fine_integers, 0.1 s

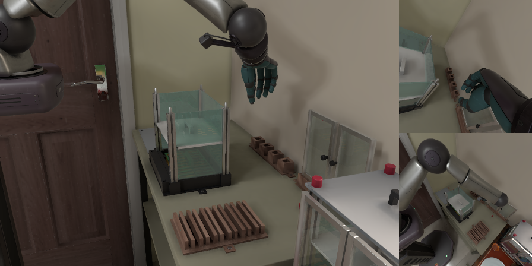R 631 -154 283, 13 17 -98, 61 77 21, 18, tips 15 31 124, 21 63 125, 4 63 125, -13 64 122, -28 66 110. Base. Camera 245 -941 506, 27 90 -35, 96 -29 -1
63132,-15425,28311,10044,28855,3087,1759,1458,3052,12422,2109,6292,12486,440,6330,12507,-1271,6407,12174,-2759,6577,10960,0,0,0

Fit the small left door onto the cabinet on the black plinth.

66886,-17136,28244,13052,27135,3413,1788,1470,3039,12424,2111,6286,12488,441,6426,12568,-1269,6445,12173,-2719,6645,10954,0,-9,0
